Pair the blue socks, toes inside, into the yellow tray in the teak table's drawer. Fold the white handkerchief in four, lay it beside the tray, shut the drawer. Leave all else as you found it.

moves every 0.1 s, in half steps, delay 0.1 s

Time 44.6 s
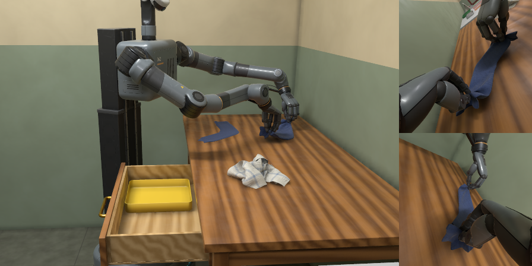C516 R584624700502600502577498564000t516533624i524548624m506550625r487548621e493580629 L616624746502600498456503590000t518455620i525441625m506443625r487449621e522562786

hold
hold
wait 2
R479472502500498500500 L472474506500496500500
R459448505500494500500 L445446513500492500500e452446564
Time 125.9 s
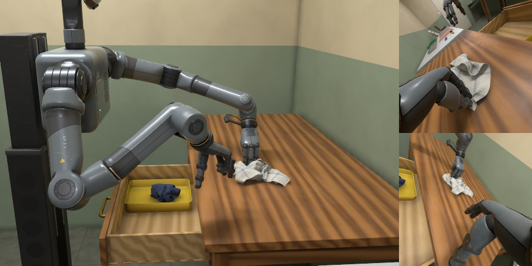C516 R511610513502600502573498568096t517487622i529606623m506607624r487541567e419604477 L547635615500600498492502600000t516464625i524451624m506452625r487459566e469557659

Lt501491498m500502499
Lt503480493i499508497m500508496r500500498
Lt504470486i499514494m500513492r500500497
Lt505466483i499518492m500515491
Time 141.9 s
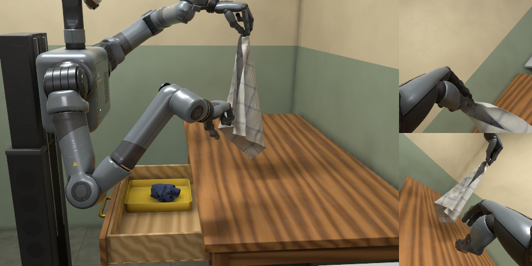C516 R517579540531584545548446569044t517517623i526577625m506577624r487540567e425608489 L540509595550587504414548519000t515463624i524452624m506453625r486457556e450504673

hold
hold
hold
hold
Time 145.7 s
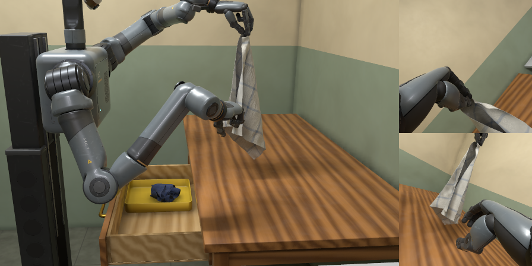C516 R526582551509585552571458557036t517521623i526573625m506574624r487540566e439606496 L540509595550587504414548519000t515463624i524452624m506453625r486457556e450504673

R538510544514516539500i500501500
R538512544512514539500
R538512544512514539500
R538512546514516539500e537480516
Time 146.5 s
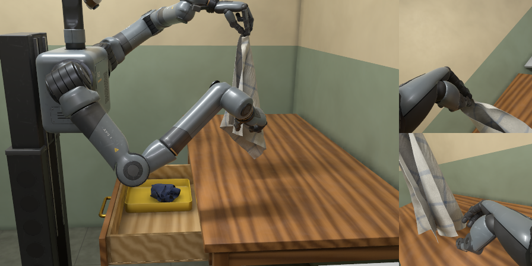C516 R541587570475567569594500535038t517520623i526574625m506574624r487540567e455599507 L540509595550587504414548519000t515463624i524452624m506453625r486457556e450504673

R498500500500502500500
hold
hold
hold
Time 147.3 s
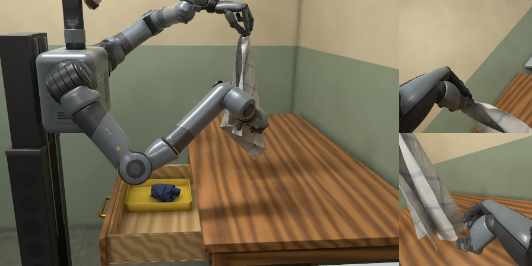C516 R541587571475567570594500534038t517520623i526574625m506574624r487540567e455599507 L540509595550587504414548519000t515463624i524452624m506453625r486457556e450504673

hold
R495506514e499500490
R491514530e497502484
R488514535e494504494
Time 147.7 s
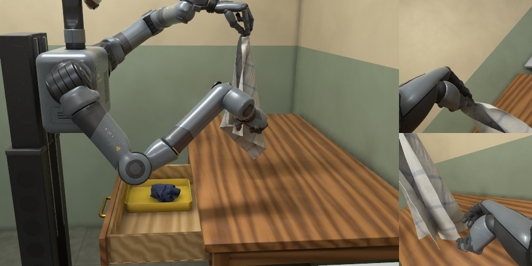C516 R540588574475567570594500534038t517520623i526574625m506574624r487540567e454599505 L540509595550587504414548519000t515463624i524452624m506453625r486457556e450504673

R486510533
R486506531
R488504531
R491504530e500500498
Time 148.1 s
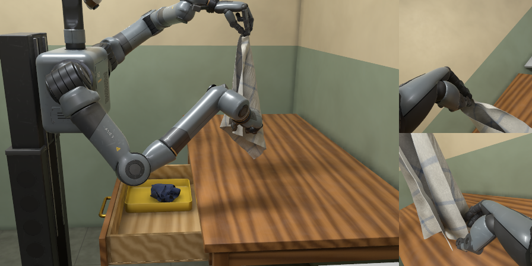C516 R538590580475567570594500534038t517520623i526574625m506574624r487540567e453600507 L540509595550587504414548519000t515463624i524452624m506453625r486457556e450504673

R491504528e505496484
R493500516e503496488
hold
hold
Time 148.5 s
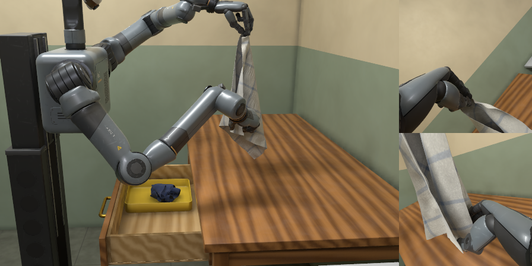C516 R536590585475567570594500534038t517520623i526574625m506574624r487540567e454600505 L540509595550587504414548519000t515463624i524452624m506453625r486457556e450504673

hold
hold
hold
R500500500
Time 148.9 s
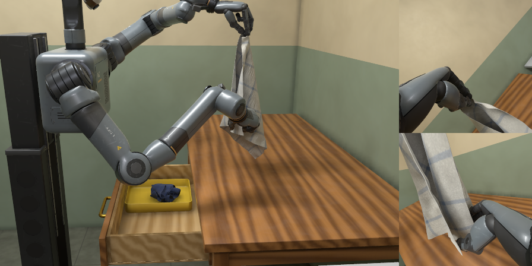C516 R536590585475567570594500534038t517520623i526574625m506574624r487540567e454600505 L540509595550587504414548519000t515463624i524452624m506453625r486457556e450504673

hold
hold
hold
Rt500502500i500498500m500498500
Rt500504500i500495500m500495500
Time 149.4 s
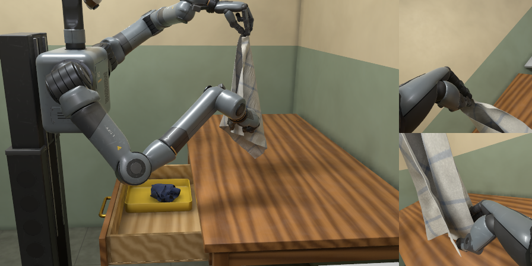C516 R536590585475567570594500534038t517520623i526574625m506574624r487540567e454600505 L540509595550587504414548519000t515463624i524452624m506453625r486457556e450504673

Rt500504500
Rt500504500i500495500m500495500
Rt500503500i500495500m500495500
Rt500503500i500495500m500495500
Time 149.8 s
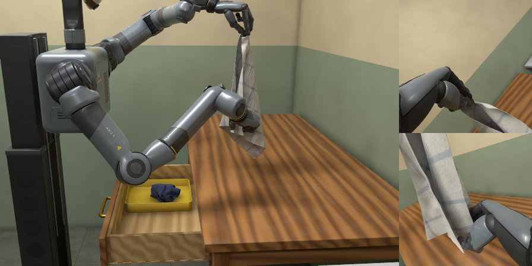C516 R536590585475567570594500534028t517524623i525568625m506568624r487540567e454600505 L540509595550587504414548519000t515463624i524452624m506453625r486457556e450504673

Rt500503500i500495500m500495500
Rt500504500i500495500m500495500
Ri500495500m500495500
Rt500504500i500495500m500495500
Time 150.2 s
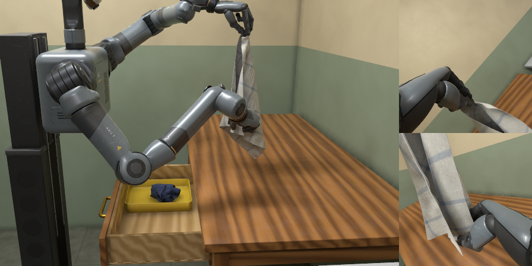C516 R536590585475567570594500534018t517528623i525562625m506562624r487540567e454600505 L540509595550587504414548519000t515463624i524452624m506453625r486457556e450504673

Rt500504500i500495500m500495500
Rt500504500i499495500m500495500
Rt500504500i499495500m500495500
Rt500504500i499494500m500495500
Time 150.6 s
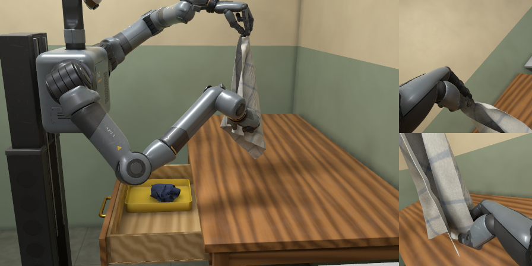C516 R536590585475567570594500534008t517532623i524557625m506556625r487540567e454600505 L540509595550587504414548519000t515463624i524452624m506453625r486457556e450504673

Rt499504500i499494500m500495500
Rt499504500i499494499m500495500
Rt500504500i500495499m500495500
Rt500505500
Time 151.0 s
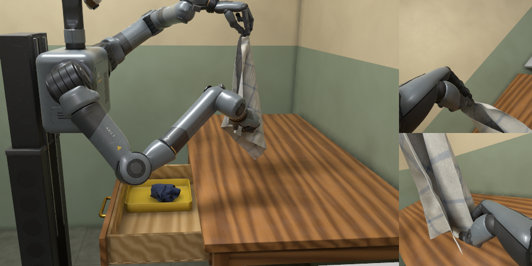C516 R536590585475567570594500534000t517535624i524551625m506551625r487540567e454600505 L540509595550587504414548519000t515463624i524452624m506453625r486457556e450504673

Rt500507500
Rt501508498i500495499m500495498r500500499
Rt502520492i499489495m500489494r500500497
Rt504531486i499482492m500484490
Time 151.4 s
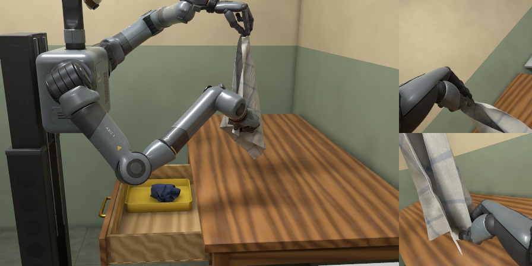C516 R536590585475567570594500534000t517536625i524551625m506550626r487540567e454600505 L540509595550587504414548519000t515463624i524452624m506453625r486457556e450504673

R500498500t504535483i498481491m500483489r500500497
R503494486t504534484r500500497
R505488470m500485491r500500497
R504484464r500500497
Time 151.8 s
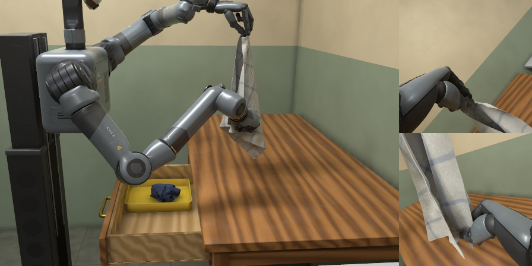C516 R537589583475567570594500534000t516538624i524549625m506547624r487540563e454599504 L540509595550587504414548519000t515463624i524452624m506453625r486457556e450504673

R504484462r500500497
R506486462
R506486464r500501497
R503490478
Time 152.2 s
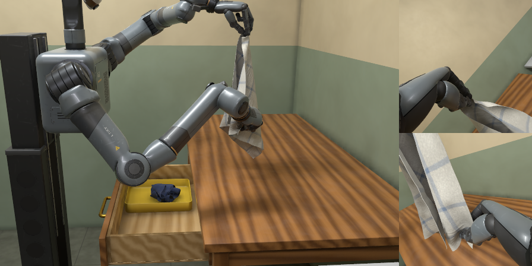C516 R538586575475567570594500534000t516538624i524549625m506547624r487540560e454598500 L540509595550587504414548519000t515463624i524452624m506453625r486457556e450504673

R500496492r500501498
Rr500501499
Rr500501499
Rr500501499
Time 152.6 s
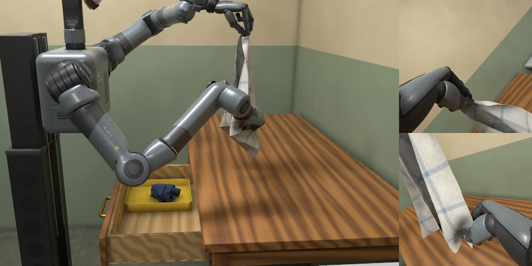C516 R538585573475567570594500534000t516538624i524549625m506547624r487542557e455598500 L540509595550587504414548519000t515463624i524452624m506453625r486457556e450504673

hold
hold
hold
hold
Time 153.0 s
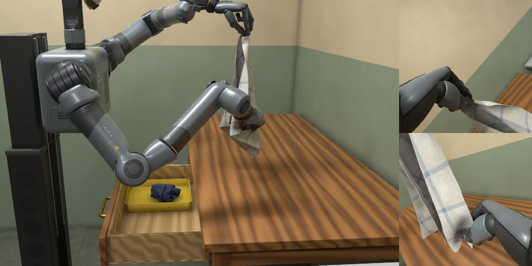C516 R538585573475567570594500534000t516538624i524549625m506547624r486543556e455598500 L540509595550587504414548519000t515463624i524452624m506453625r486457556e450504673

hold
hold
hold
hold
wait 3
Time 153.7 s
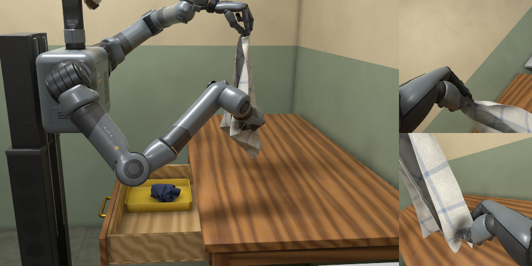C516 R538585573475567570594500534000t516538624i524549625m506547624r486543556e455598500 L540509595550587504414548519000t515463624i524452624m506453625r486457556e450504673

hold
R502496498498498498500 L502500502
R513482487491494490500 L509510514504506502500
R525468475483490481500 L519522529506514504500
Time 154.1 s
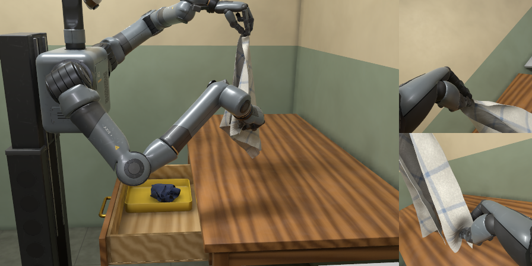C516 R539585572475568568594499535000t516538624i524549625m506547624r486543556e455597500 L541509595550587504414548520000t515463624i524452624m506453625r486457556e450504673

R529462471479488477500 L524526535506516506500
R529460471479488475500 L524526537506516506500
R532458468477486475500 L524526535508516504500
R530458465477486475500 L522526535508516504500
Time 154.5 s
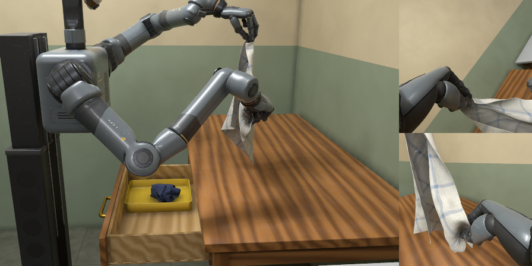C516 R546576564484584552588488546000t516539624i524549625m506546624r486543556e464587495 L546516604546589503416542534000t515462624i524452624m506452625r486457556e447508678

R530458465479488475500 L522528535506516506500
R530458467479488477500 L522530535506516506500
R530456469479488477500 L522532535508516504500
R529452471477488475500 L522534533508516504500e496504504
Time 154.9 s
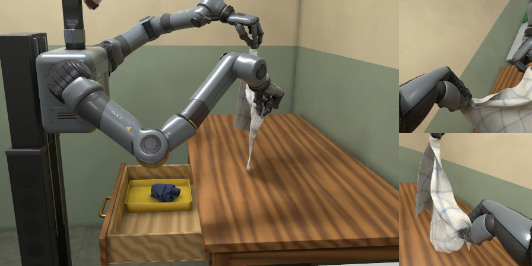C516 R554566556496593537580480557000t516539624i524549625m506546624r486543556e470578492 L551523612543590502419537546000t515462624i524452624m506452625r486457556e446511680

R527450477477488475500 L523536527508516506500
R527450479479488475500 L523536523508516506500
R527450481479488477500 L523540519506516504500
R529450485477486477500 L523540517506516504500
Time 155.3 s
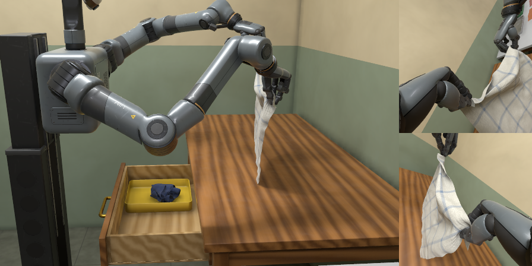C516 R560556551512597521570477568000t515539624i524549625m506546624r486543556e476568491 L556531617539592502425531558000t515462624i524452624m506452625r486457556e447512680

R528452491477486475500 L523536513508516506500
R526454493479488475500 L524534507508516506500
R526454495479488475500 L524534505508516504500
R524456497481488477500 L522532505508514504500
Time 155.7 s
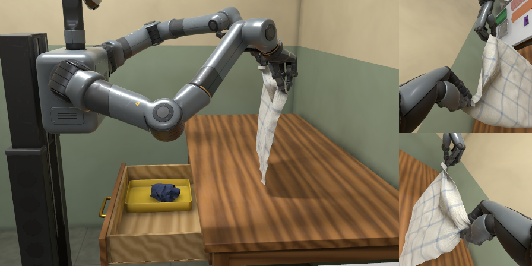C516 R567545549528596507558477578000t515539623i524549625m506546624r486543556e479558492 L562540620535593503431524568000t515462624i524452624m506452625r486457556e452515677

R514474499489492485500 L514520503504508502500
R504492500
L498500500500500500500
hold
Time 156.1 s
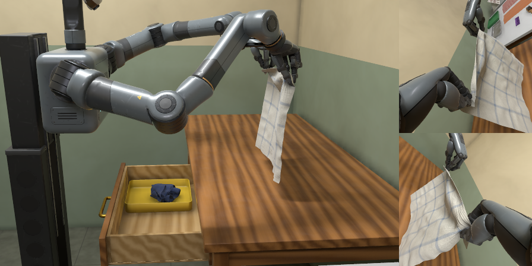C516 R569542549534594503554478581000t515539623i524549625m506546624r486543556e480555493 L563542620534594503433522571000t515462624i524452624m506452625r486457556e454516676

hold
hold
hold
L500498500
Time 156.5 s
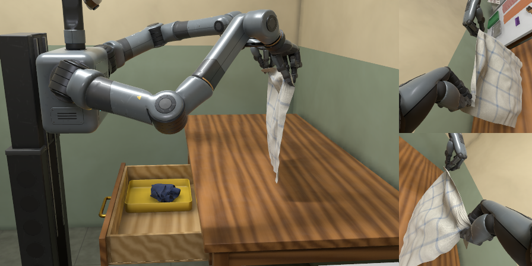C516 R569542549534594503554478581000t515539623i524549625m506546624r486543556e480556493 L563542620534594503433522571000t515462624i524452624m506452625r486457556e454516676

hold
hold
hold
hold
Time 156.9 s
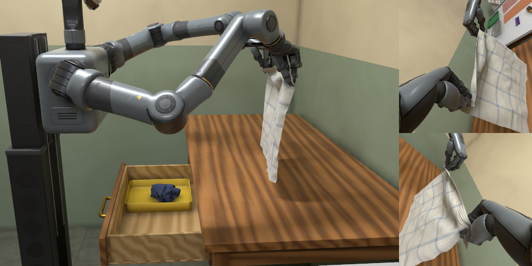C516 R569542549534594503554477581000t515539623i524549625m506546624r486543556e480556493 L563542620534594503433522571000t515462624i524452624m506452625r486457556e454516676

hold
hold
hold
hold
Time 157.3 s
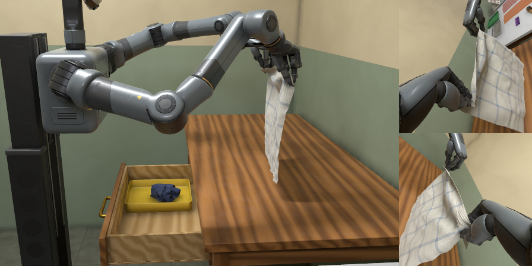C516 R569542549534594503554477581000t515539623i524549625m506546624r486543556e480556493 L563542620534594503433522571000t515462624i524452624m506452625r486457556e454516676

hold
hold
hold
hold
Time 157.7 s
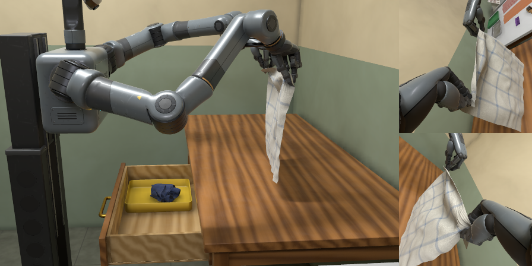C516 R569542549534594503554477581000t515539623i524549625m506546624r486543556e480556493 L563542620534594503433522571000t515462624i524452624m506452625r486457556e454516676

hold
hold
hold
hold
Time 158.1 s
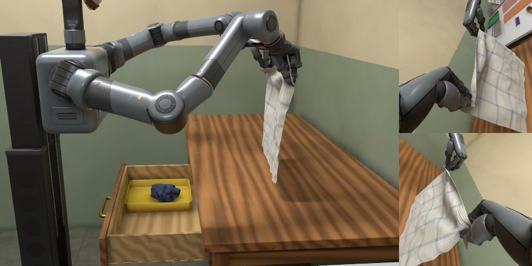C516 R569542549534594503554477581000t515539623i524549625m506546624r486543556e480556493 L563542620534594503433522571000t515462624i524452624m506452625r486457556e454516676

hold
hold
hold
hold
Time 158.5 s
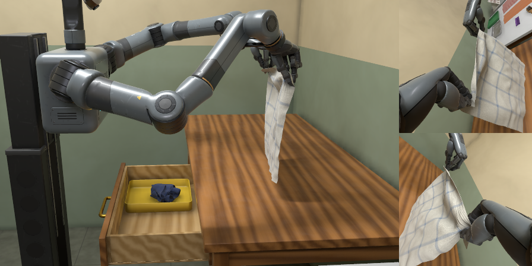C516 R569542549534594503554477581000t515539623i524549625m506546624r486543556e480556493 L563542620534594503433522571000t515462624i524452624m506452625r486457556e454516676

hold
hold
hold
hold
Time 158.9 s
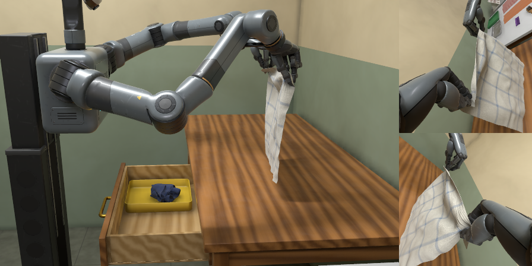C516 R569542549534594503554477581000t515539623i524549625m506546624r486543556e480556493 L563542620534594503433522571000t515462624i524452624m506452625r486457556e454516676

hold
hold
R502500500 L504502500
R522504501 L522512501
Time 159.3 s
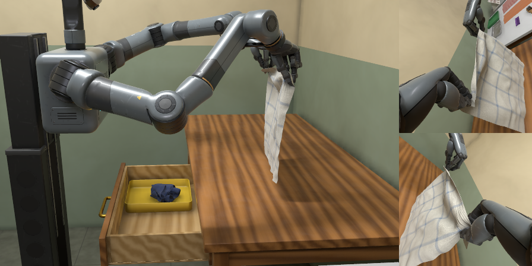C516 R570542549534594503554478581000t515539623i524549625m506546624r486543556e480555493 L564542620534594503433522571000t515462624i524452624m506452625r486457556e454516676

R542508504 L542524502e531508476
R552512505 L554530505e536510470
R556514505 L554530505e536514468
R552510505 L552530505
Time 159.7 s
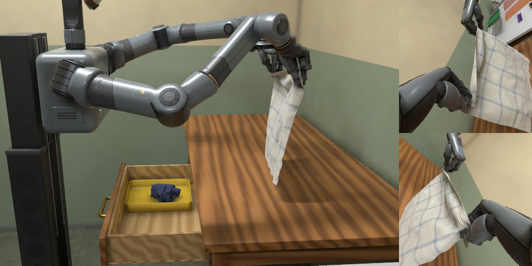C516 R580545550534594503554478581000t515539623i524549625m506546624r486543556e483550499 L574548621534594503433522571000t515462624i524452624m506452625r486457556e461519670

R544510504 L546530502500500500500
R522530501 L522542501
R496554500 L496556500
R478558497 L478556499
